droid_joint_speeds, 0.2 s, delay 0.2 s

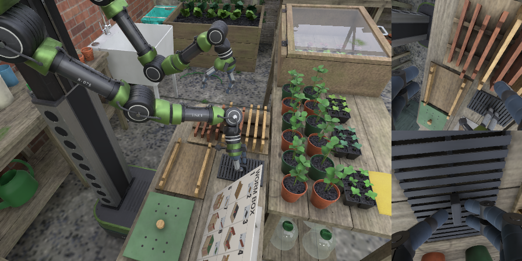R joints -22 38 40 -39 -80 -55, 700 -56 41, 30 8 -95, -2 100 8, 22, tips 0 -20 146, 12 19 146, -12 19 146. L joints -1 20 110 1 -107 -162, 538 186 251, -28 -20 -94, 92 21 -32, 100, tips 0 59 146, 12 -58 147, -12 -58 147. Torso joints 755. Base. Camera 699 -675 864, -21 67 -71, 97 25 -4

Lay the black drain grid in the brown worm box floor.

[0.00, 0.01, -0.02, 0.00, 0.00, 0.00, 0.83, 0.000, 0.000, 0.000, 0.000, 0.000, 0.000, 0.000, 0.000, 0.000, 0.00, 0.00, 0.00, 0.00, 0.00, 0.00, 0.21, 0.000, 0.000, 0.000, 0.000, 0.000, 0.000, 0.000, 0.000, 0.000, 0.000, 0.000, 0.000, 0.00]
